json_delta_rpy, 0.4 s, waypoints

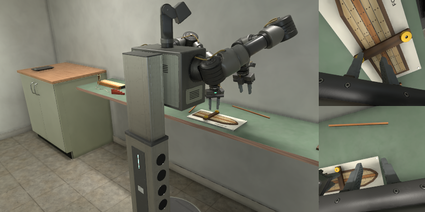R 493 -191 204, 38 2 -92, 7 -100 0, 42. L 441 -9 71, 0 0 -100, -79 62 0, 38. Base. Camera -844 -924 651, 63 70 -34, 74 -68 -4

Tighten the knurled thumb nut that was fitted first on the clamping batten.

{"right": {"position": {"x": 0.3, "y": 0.7, "z": 0.0}, "rotation": {"roll": -0.3, "pitch": 0.4, "yaw": 0.7}}, "left": {"position": {"x": -58.1, "y": -4.2, "z": 0.5}, "rotation": {"roll": -0.1, "pitch": -0.1, "yaw": 49.0}}, "base": {"forward": 0.0, "left": 0.0, "turn_left": 0.1}}
